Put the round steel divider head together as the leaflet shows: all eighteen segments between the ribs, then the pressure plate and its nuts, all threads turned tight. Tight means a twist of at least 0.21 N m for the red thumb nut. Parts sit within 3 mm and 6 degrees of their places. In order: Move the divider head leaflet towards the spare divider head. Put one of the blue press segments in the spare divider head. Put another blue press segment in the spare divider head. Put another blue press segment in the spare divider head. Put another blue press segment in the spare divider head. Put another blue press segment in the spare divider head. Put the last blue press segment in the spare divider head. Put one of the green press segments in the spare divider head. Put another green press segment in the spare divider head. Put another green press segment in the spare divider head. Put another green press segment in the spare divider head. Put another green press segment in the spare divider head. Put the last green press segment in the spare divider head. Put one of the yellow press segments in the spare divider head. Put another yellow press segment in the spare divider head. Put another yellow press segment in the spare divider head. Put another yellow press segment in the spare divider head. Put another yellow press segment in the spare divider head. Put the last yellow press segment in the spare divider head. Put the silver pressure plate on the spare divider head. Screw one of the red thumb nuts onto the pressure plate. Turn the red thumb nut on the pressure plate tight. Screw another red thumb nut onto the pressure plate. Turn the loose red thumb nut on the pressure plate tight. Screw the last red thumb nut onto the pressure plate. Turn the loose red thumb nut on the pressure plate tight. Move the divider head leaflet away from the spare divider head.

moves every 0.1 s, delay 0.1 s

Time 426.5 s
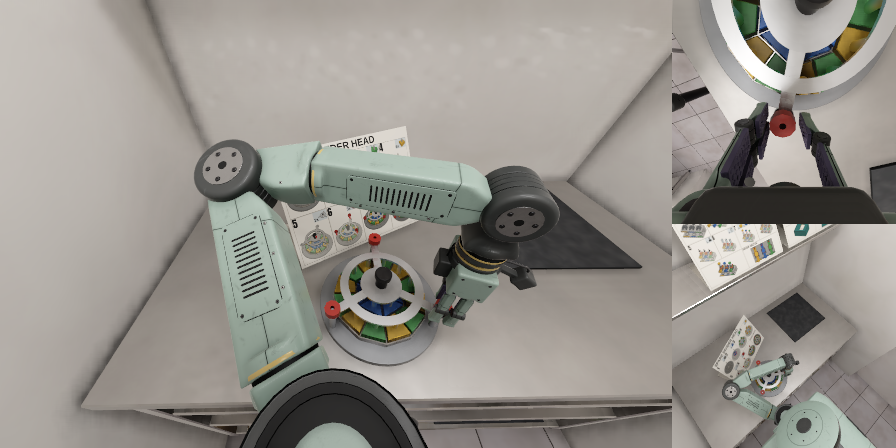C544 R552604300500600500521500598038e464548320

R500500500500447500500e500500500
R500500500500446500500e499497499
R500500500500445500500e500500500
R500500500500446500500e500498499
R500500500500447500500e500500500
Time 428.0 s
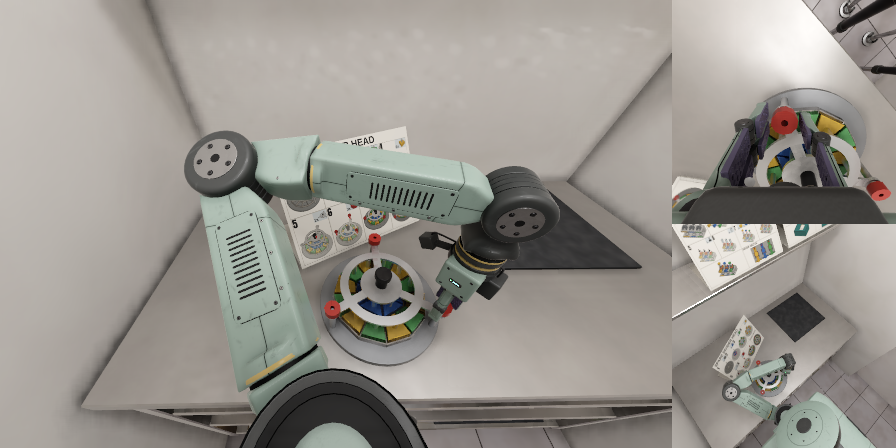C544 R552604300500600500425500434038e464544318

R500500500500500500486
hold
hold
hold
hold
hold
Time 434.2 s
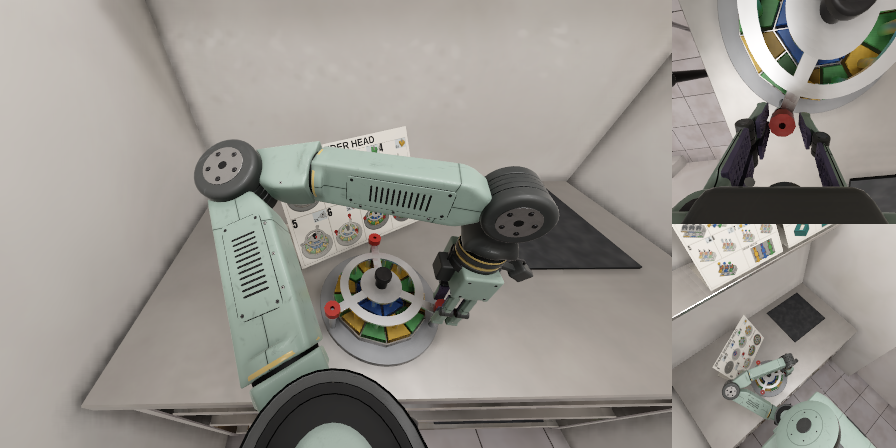C544 R552604300500600500502500600038e464548320

R500500500500446500500e500498499
R500500500500447500500e500500500
R500500500500446500500e499498499
R500500500500446500500e500500500
R500500500500445500500e501504502
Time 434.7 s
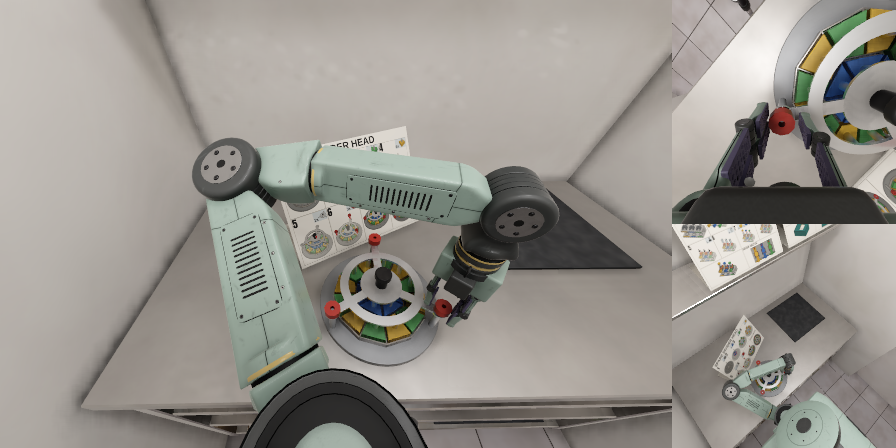C544 R552604300500600500417500556038e464547320

R500500500500447500500e500501501
R500500500500446500500e500502501
R500500500500447500500e500499499
R500500500500448500500e500501500
R500500500500459500500
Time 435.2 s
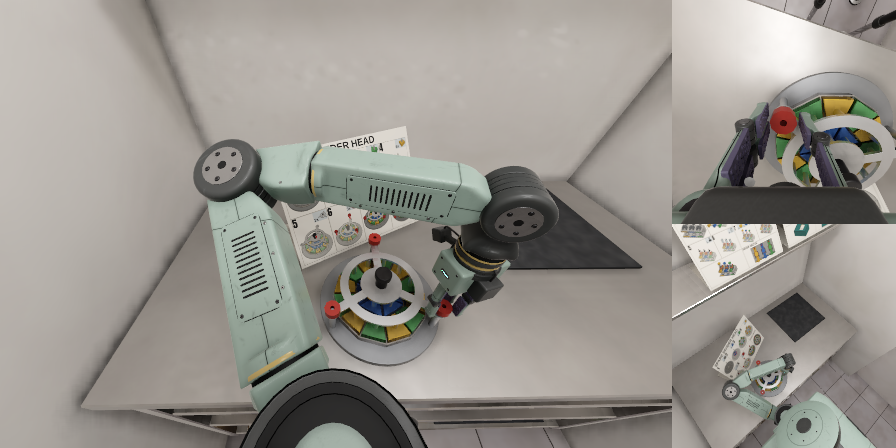C544 R552604300500600500408500462038e464548320

R500500500500474500500e499493497
R500500500500487500500
hold
hold
R500500500500501500486
hold
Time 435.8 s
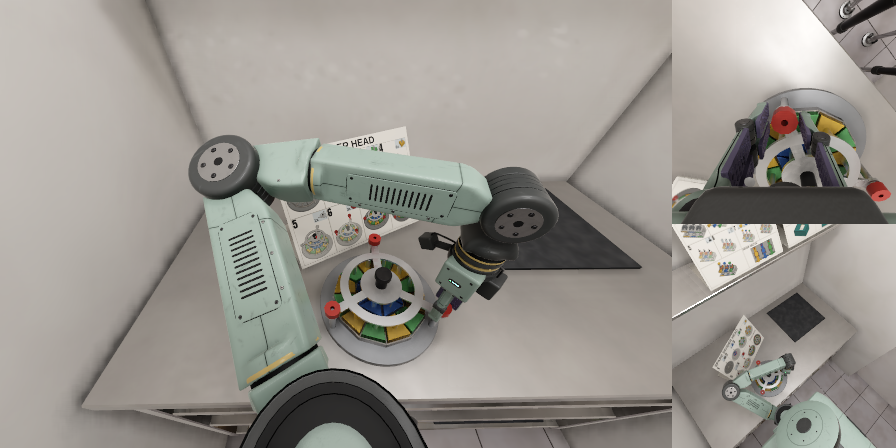C544 R552604300500600500425500434038e464546319

hold
hold
hold
hold
R500500500500500500492
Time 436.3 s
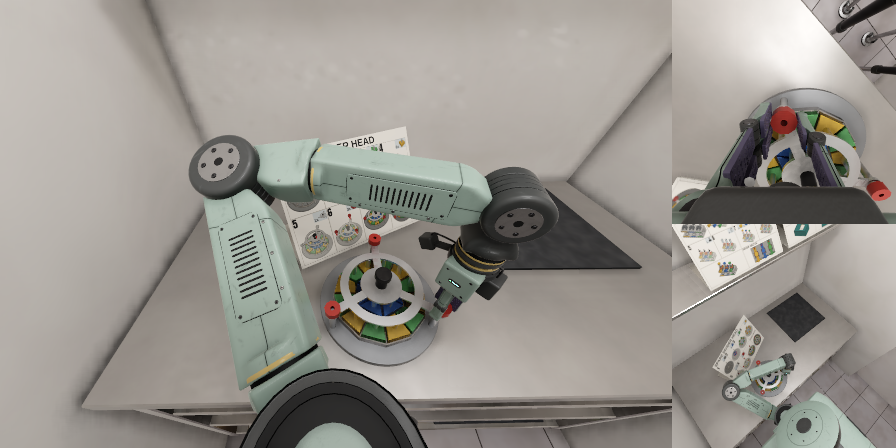C544 R552604300500600500425500434030e464546319

hold
hold
hold
hold
R500500500500522500500
R500500500500544500500
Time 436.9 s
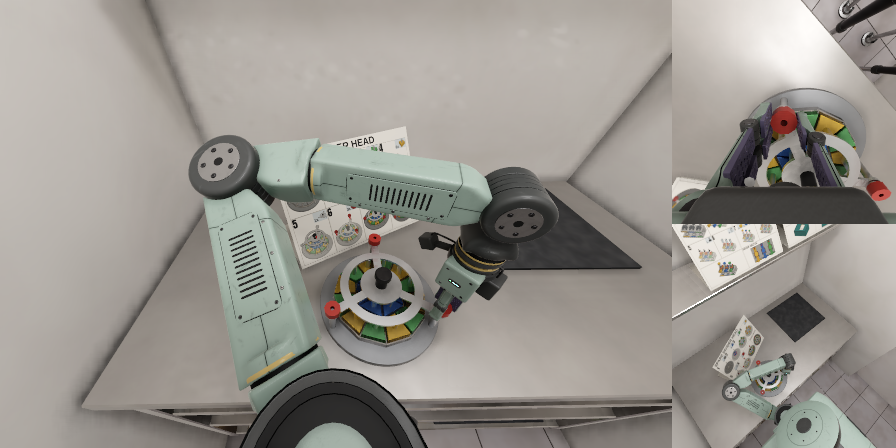C544 R552604300500600500423500436030e464546319

R500500500500553500500e507530514
R500500500500553500500
R500500500500554500500e504514506
R499499500500554500500e501505502
R499499500500555500500e499501500
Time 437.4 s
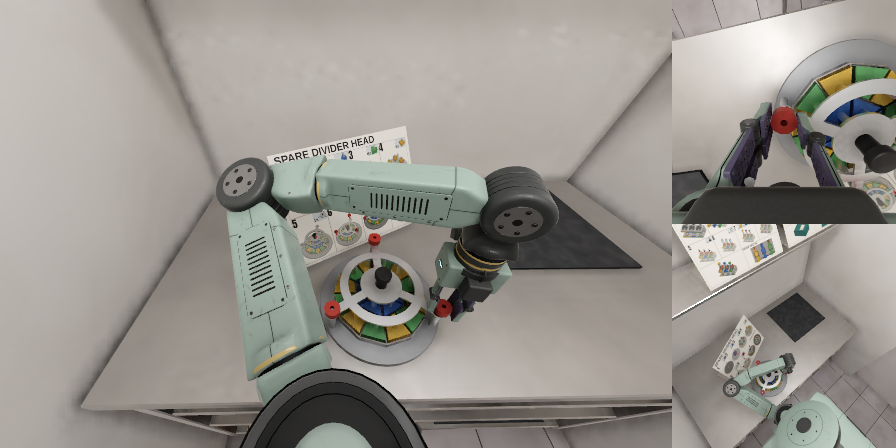C544 R553604300500600500404500527030e467557325

R498499500500555500500e500505501
R498499500500554500500e499502500
R497499500500553500500e498497498
R497499501500553501500e499500500
R497499501501555501500e499498499
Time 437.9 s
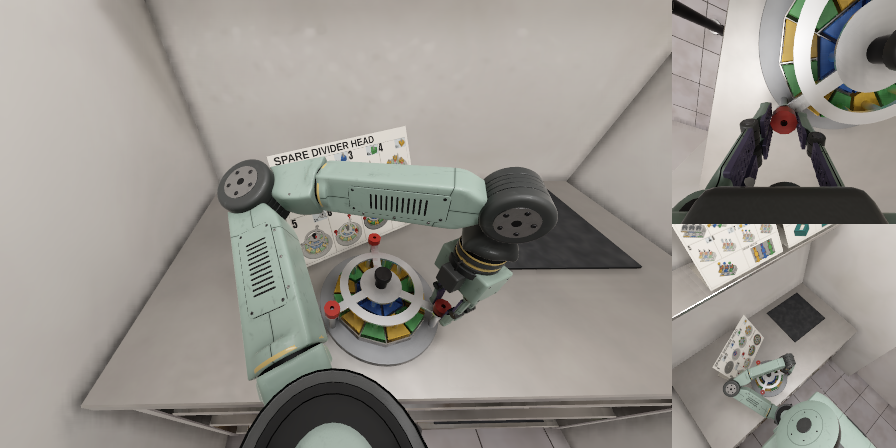C544 R553604300501600500480500598030e467559325

R497499502501554501500e499500500
R497499502501554501500e499497499
R497499502501554501500e498495498
R497499503501555501500e499498499
R497499503502554501500e498497499
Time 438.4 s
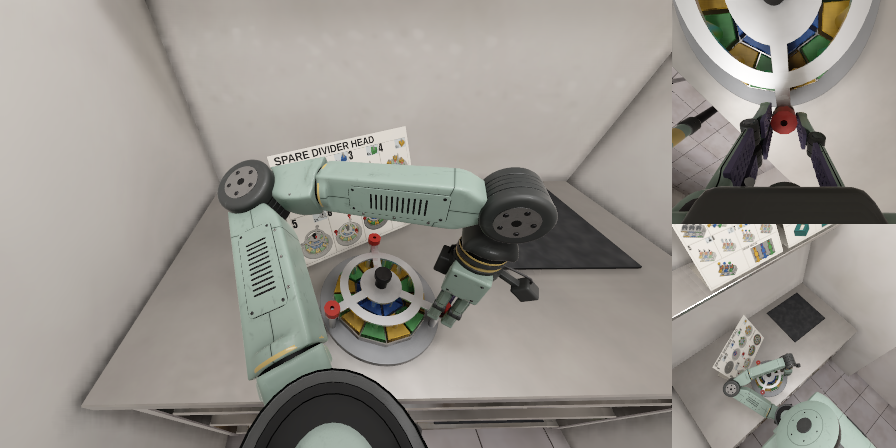C544 R553604299501600499564500577030e467558325

R497499504502554500500e500502500
R498499504502553500500e499498499
R498499504501554500500e499500500
R498499504501554500500e498498499
R499499504502553500500e497495498
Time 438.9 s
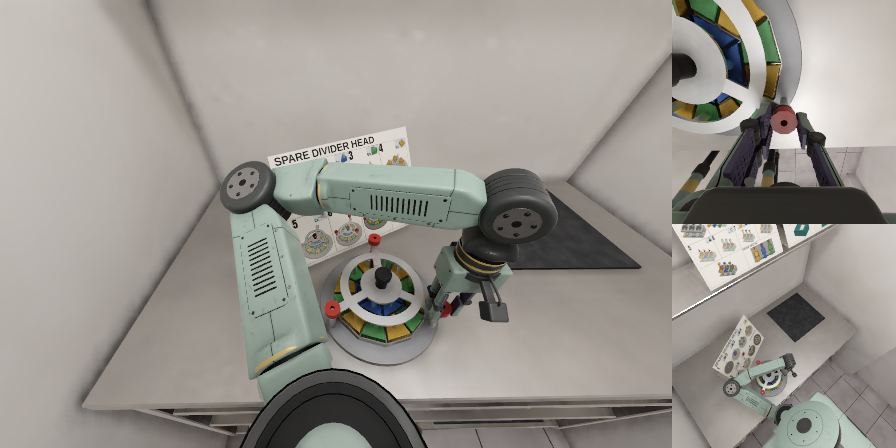C544 R552604299500600499599500488030e467559326

R499499504502553499500e498498498
R500499504501554499500e497497498
R500499504501555500500e500505502
R500499504501552499500e499500499
R501499503501539499500e498498499
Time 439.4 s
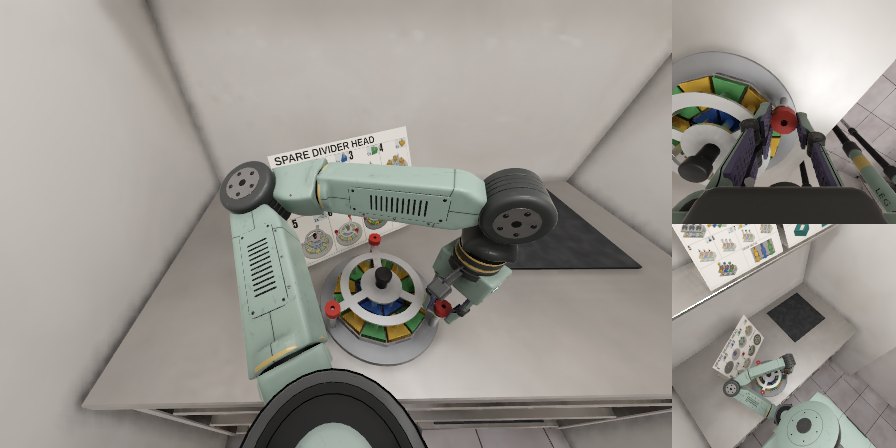C544 R552604299500600499537500407030e467559325

R501499503501526499510
R501499503501513500508
hold
hold
hold
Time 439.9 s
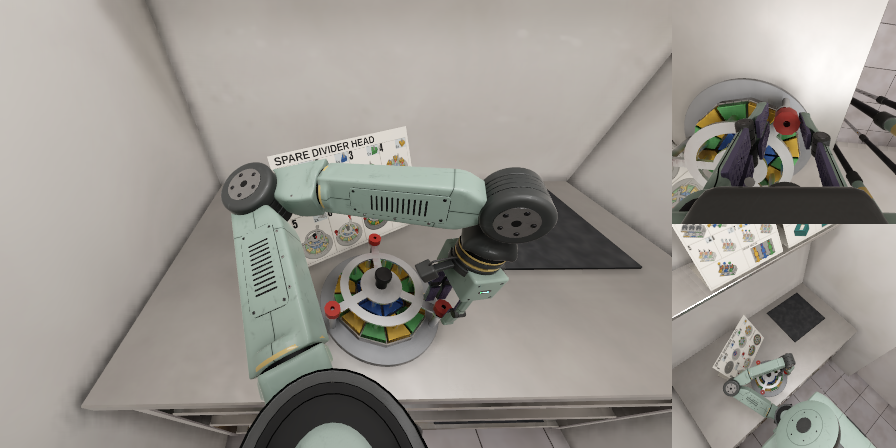C544 R552604300500600500514500401038e467560326

R500500500
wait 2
R500500500500478499500
R500500500500456499500
R500500500500446500500e491468486
R500500500499446500500
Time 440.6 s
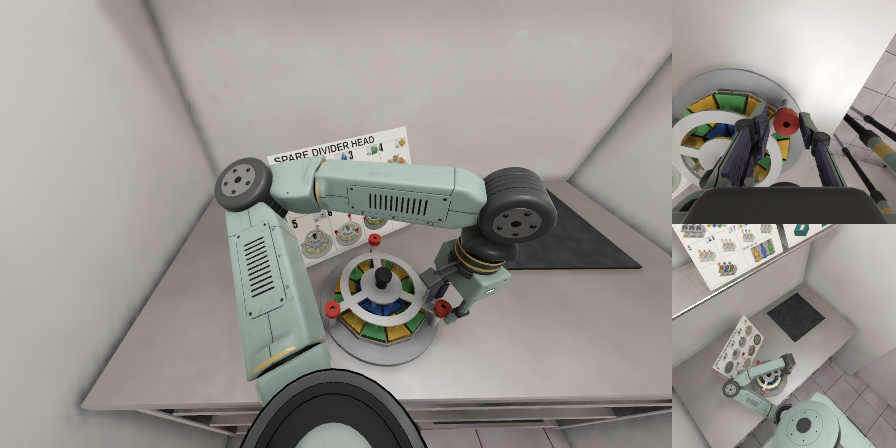C544 R552604300500600501543500410038e466556324

R500499500500445500500e496485493
R500499500500446499500e499502500
R500500500500445499500e499501500
R500500500500445500500e500501501
R500500500500446500500e500499500
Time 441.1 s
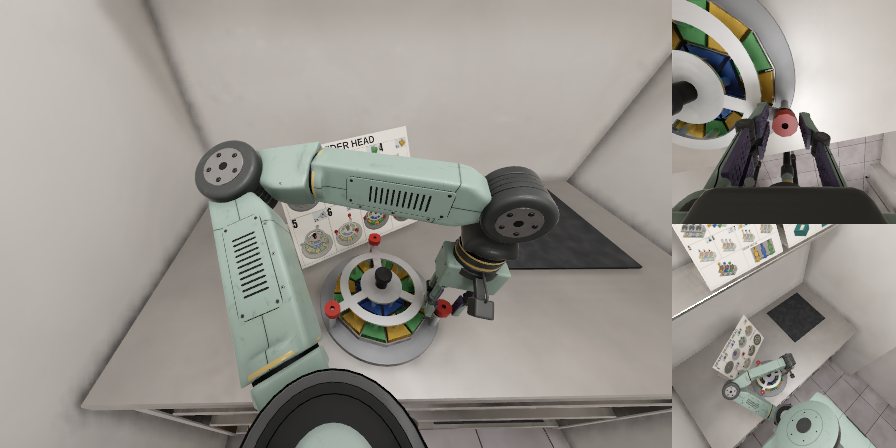C544 R552604300500600500600500497038e464548320

R500500500500446500500e499500500
R500500500500445500500e499500500
R500500500500445499500e499498498
R500500500500446499500e499501500
R500500500500446500500e499497499
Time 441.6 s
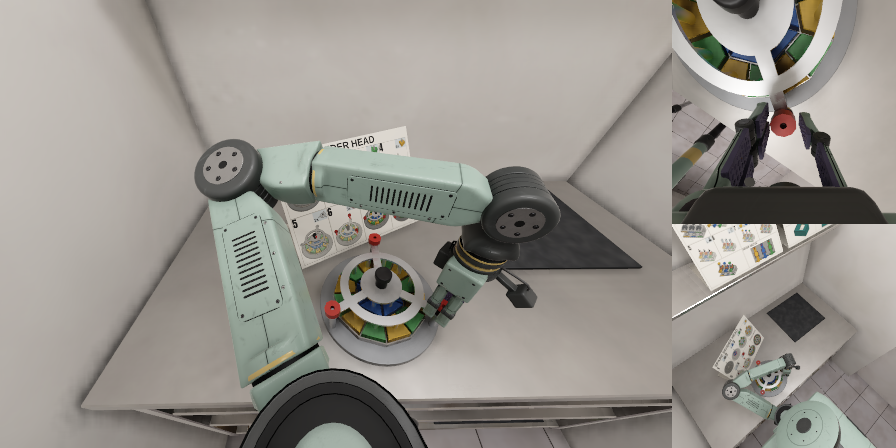C544 R552604300500600500564500576038e464548320

R500500500499445500500e500500500
R500500500500445500500e501504502
R500500500500446500500e500502501
R500500500500446500500e500499500
R500500500500446500500e500500500
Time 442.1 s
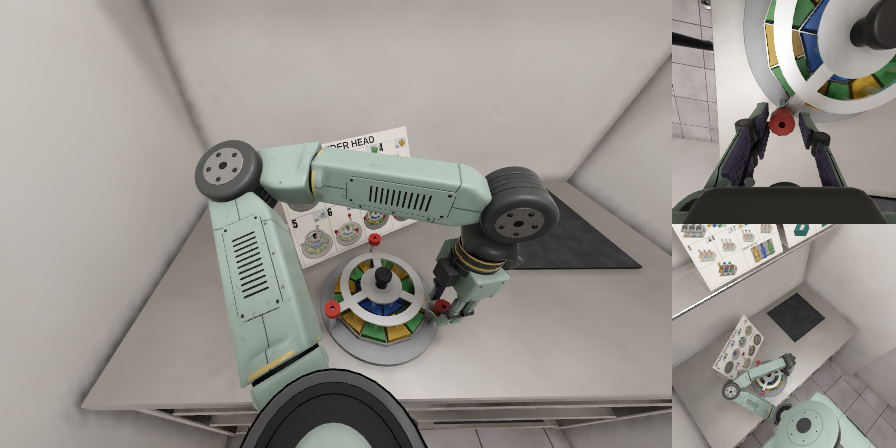C544 R552604300500600500462500592038e464548320

R500500500500446500500e499498499
R500500500500446500500e500500500
R500499500500445500500e499498499
R500500500500445500500e500500500
R500500500500445500500e501504502
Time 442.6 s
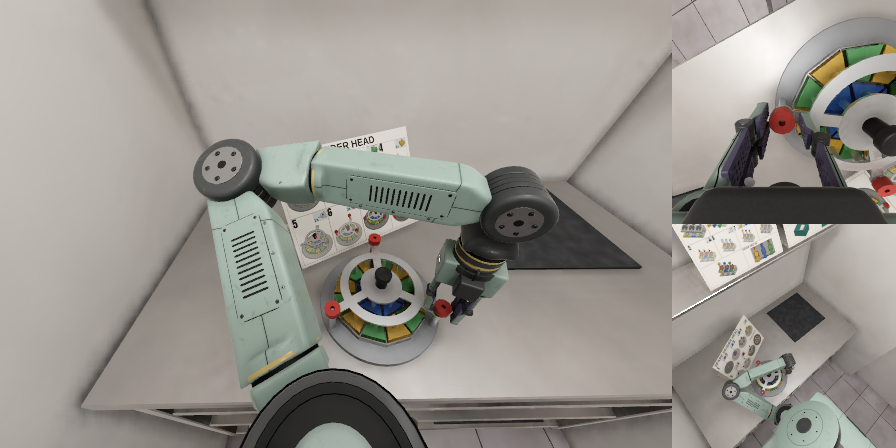C544 R552604300500600500404500529038e464548320

R501500500500446500500e500502502
R500500500500448500500e500500500
R500500500500459500500e499496498
R500500500500473500500
R500500500500487500500
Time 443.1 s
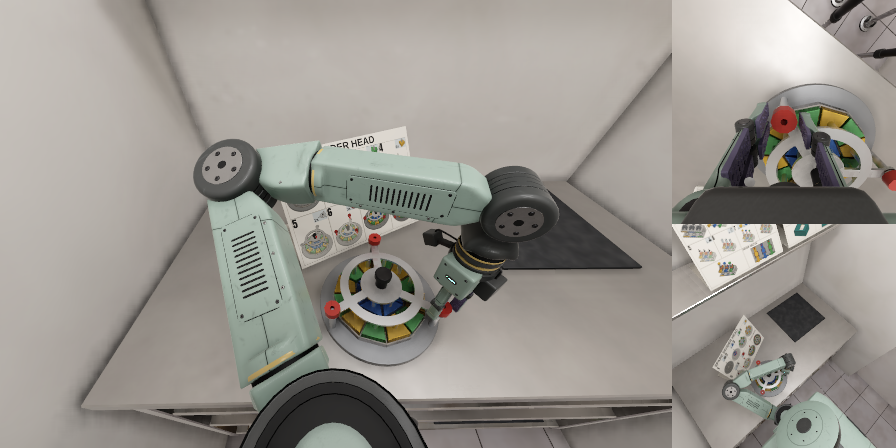C544 R552604300500600500419500442038e464548320

R500500500500496500500
hold
R500500500500500500486
hold
hold
